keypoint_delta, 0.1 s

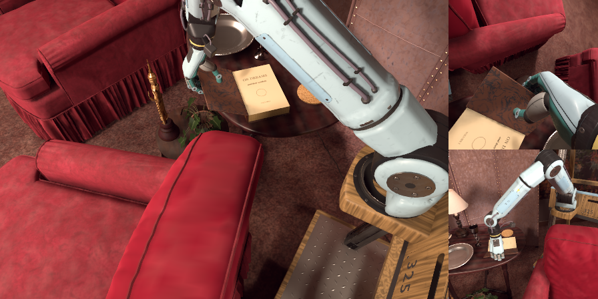R -80 708 733, 45 89 10, -86 46 -21, 40, tips 15 19 124, 21 74 125, 4 74 125, -12 74 122, -28 77 109. Camera 1413, -5 82 57, 100 6 0

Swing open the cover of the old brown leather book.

R478538493516483507530490510t500499500i500500500m500500500l500500500
